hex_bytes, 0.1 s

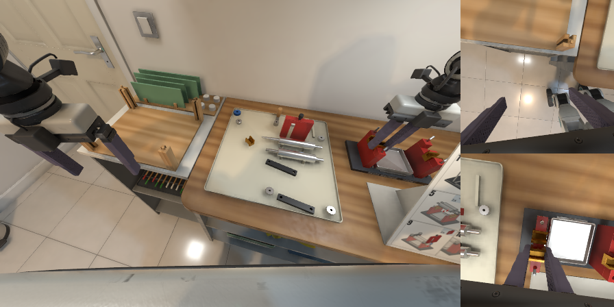R 487 401 339, 0 100 2, 97 0 -26, 29. L -294 323 201, 0 100 0, 100 0 2, 128. Base. Camera 491, 0 79 61, 100 0 0

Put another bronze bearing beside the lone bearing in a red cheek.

800800800800800800FFF800800800800800800000800800800
